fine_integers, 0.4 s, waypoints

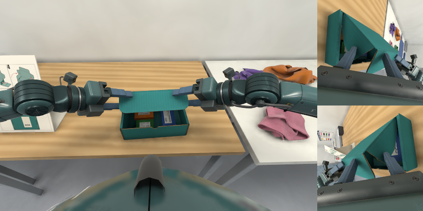R 426 -100 176, 48 70 -54, 10 -65 -75, 66. L 422 99 178, 48 -69 -54, -9 -65 76, 67. Base. Head -3 47. Camera 109 -4 479, 69 -3 -73, -5 -100 0
42598,-10015,17627,-21992,1450,-6144,6619,42242,9950,17815,21982,1609,6153,6658,0,0,0,-485,8119

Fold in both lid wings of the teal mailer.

40706,-9886,14356,-22228,-952,-6000,6543,40350,9789,14905,22126,-803,6037,6637,-7,11,-1,-510,8109
